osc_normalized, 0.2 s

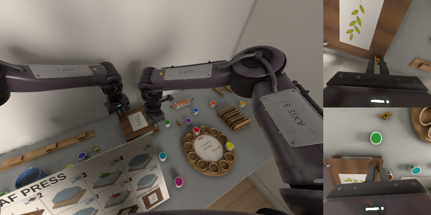R 509 10 72, 0 0 -100, -86 -50 0, 13. L 581 198 74, 11 9 -99, -62 78 0, 13. Base. Camera 136 -4 601, 67 -4 -74, -6 -100 0

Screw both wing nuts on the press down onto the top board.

[0.002, 0.004, 0.003, 0.001, -0.003, -0.690, 0.99, 0.000, 0.005, -0.001, 0.014, -0.004, -0.694, 0.99, 0.000, 0.000, 0.000]
